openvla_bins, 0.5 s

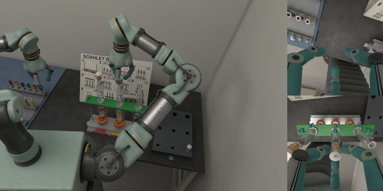R -100 -76 870, -10 66 74, 77 52 -36, 25, tips 0 -20 147, 18 10 147, -18 11 147. L -499 -69 992, -10 66 74, 75 -44 49, 44, tips 0 30 147, 26 -15 147, -26 -15 147. Base. Camera 1008, 10 -67 -74

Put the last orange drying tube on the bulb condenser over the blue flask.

159 120 105 128 128 128 67 128 124 128 130 129 128 125 130 127 128 128 128 128 128 128 79 128 128 128 128 128 128 128 128 128 128 128 128
